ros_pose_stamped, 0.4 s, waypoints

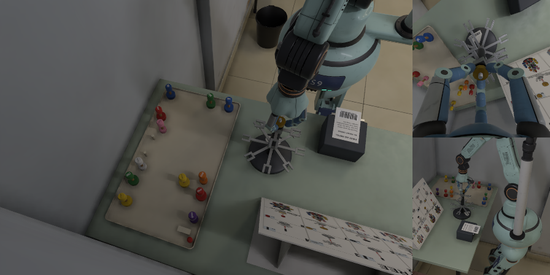R 362 -92 998, 0 0 -100, 83 55 0, 23, tips 0 -21 146, 17 9 146, -17 9 146. Base. Camera 775 -110 1677, -41 -20 -89, -32 94 -7
pose: {position: {x: 0.3622, y: -0.0924, z: 0.9980}, orientation: {x: -0.473, y: -0.881, z: 0.002, w: 0.002}}
gripper: {position: 0.0234}
thumb: {thumb_x: 0.0000, thumb_y: -0.0208, thumb_z: 0.1464}
index: {index_x: 0.0171, index_y: 0.0088, index_z: 0.1462}
middle: {middle_x: -0.0169, middle_y: 0.0090, middle_z: 0.1461}
base: {forward: 0.0000, left: 0.0000, turn_left: 0.000}

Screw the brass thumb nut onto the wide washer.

pose: {position: {x: 0.3629, y: -0.0916, z: 0.9960}, orientation: {x: -0.795, y: -0.607, z: 0.002, w: 0.002}}
gripper: {position: 0.0086}
thumb: {thumb_x: 0.0000, thumb_y: -0.0119, thumb_z: 0.1431}
index: {index_x: 0.0052, index_y: 0.0043, index_z: 0.1418}
middle: {middle_x: -0.0063, middle_y: 0.0032, middle_z: 0.1413}
